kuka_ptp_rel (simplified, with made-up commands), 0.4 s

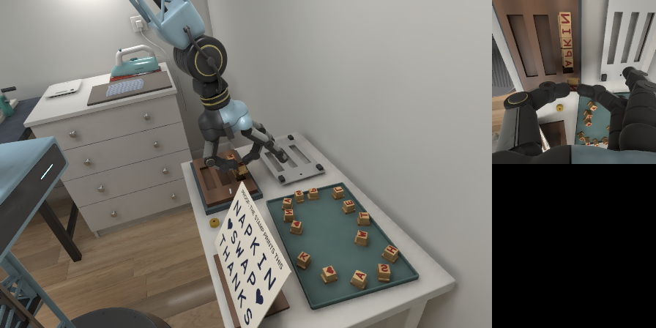R joints -19 28 4 127 -4 15 18, 578 214 82, 17 8 -98, 97 14 18, 10, tips 0 -19 158, 30 95 176, 0 15 160, -30 98 175. Torso joints 487. Base. Camera 583 -400 502, 1 82 -57, 99 -9 -12

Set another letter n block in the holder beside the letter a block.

PTP_REL {A1 0.63, A2 1.02, A3 1.36, A4 0.30, A5 -0.49, A6 -1.52, A7 -1.93}
GRIP(0.0)
SET_ring({ring_x 0.0, ring_y -4.3, ring_z 2.5})
